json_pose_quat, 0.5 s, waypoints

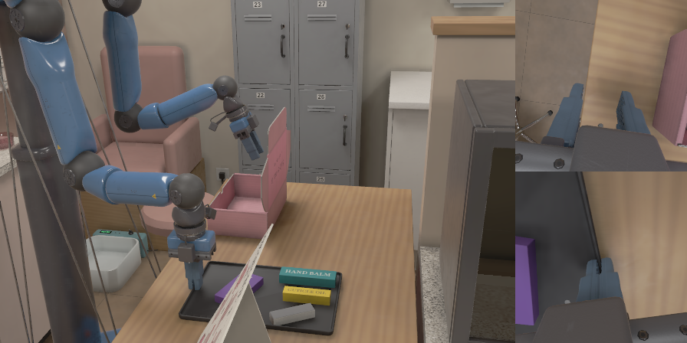R 452 -355 18, 0 0 -100, -100 0 0, 4. L 456 252 103, 41 -1 -91, -2 -100 0, 40. Base. Camera 857 -1396 730, -22 90 -38, 97 22 -3
{"right": {"position": [0.452, -0.355, 0.018], "rotation": [0.002, -0.709, 0.706, 0.000], "gripper": 0.004}, "left": {"position": [0.456, 0.252, 0.103], "rotation": [0.002, 0.978, -0.010, 0.208], "gripper": 0.040}, "base": [0.000, 0.000, 0.000]}

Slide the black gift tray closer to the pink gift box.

{"right": {"position": [0.389, -0.354, 0.017], "rotation": [0.001, -0.709, 0.705, 0.002]}, "left": {"position": [0.455, 0.252, 0.103]}}
